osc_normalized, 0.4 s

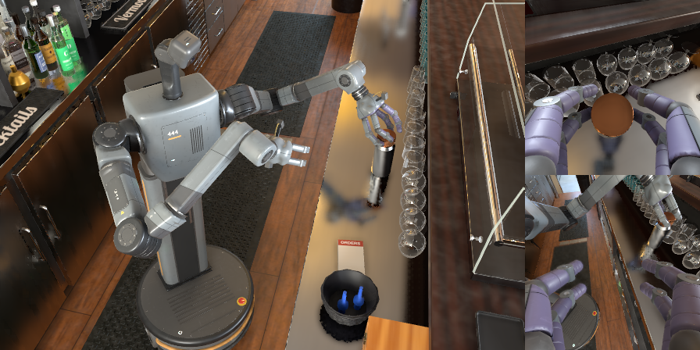R 378 301 287, -43 65 -63, 83 55 1, 96, tips 22 -57 176, 22 58 176, -22 58 176, -22 -57 176. L 420 733 195, 69 27 -67, 37 -93 1, 49, tips 22 34 176, 22 -34 176, -22 -40 176, -22 39 176. Camera 1392 -380 1324, -63 36 -68, 52 86 -2

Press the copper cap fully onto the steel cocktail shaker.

[-0.003, 0.001, 0.000, 0.000, 0.000, 0.000, -0.27, 0.000, 0.000, 0.000, 0.000, 0.000, 0.000, 0.000, 0.000, 0.000, 0.000, 0.000, 0.000, 0.006, 0.003, -0.019, 0.003, -0.001, -0.003, 0.35, 0.000, 0.000, 0.000, 0.000, 0.000, 0.000, 0.000, 0.000, 0.000, 0.000, 0.000, 0.000]
